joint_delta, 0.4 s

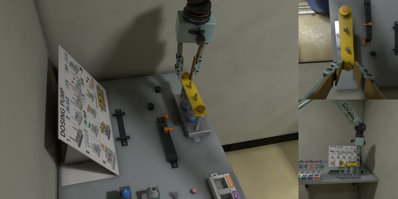R joints 71 43 89 0 48 31, 311 -809 168, 0 0 -100, 98 -20 0, 37. Torso joints 167. Base. Camera 658 -42 885, -18 -66 -73, -98 22 4

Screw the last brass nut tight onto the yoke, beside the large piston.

R500500500500500133500 B500500500
